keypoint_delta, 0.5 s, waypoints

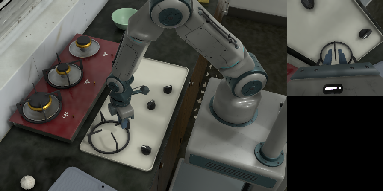R -67 1002 776, 0 100 0, 43 0 -90, 20. Camera 1067, 1 74 67, 100 -1 0

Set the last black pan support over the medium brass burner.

R500488500508500482491500518
